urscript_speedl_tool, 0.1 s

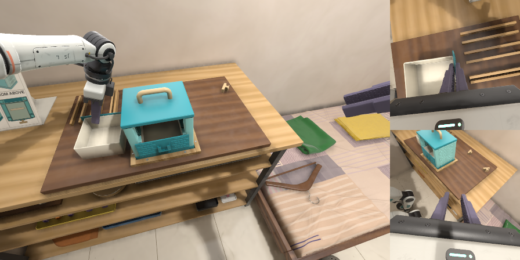R 323 222 274, -58 71 39, 56 0 83, 34. L -352 417 434, -40 91 -8, -19 0 98, 5. Base. Camera 487, 0 74 67, 100 0 0

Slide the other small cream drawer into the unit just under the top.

speedl(in_tool([0.000, 0.000, 0.000, 0.00, 0.00, 0.00]), a=5) # right
rq_move(188) # right
speedl(in_tool([0.041, -0.022, -0.095, -0.07, 0.00, 0.16]), a=5) # left
rq_move(255) # left
set_base([0.000, 0.000, 0.00])
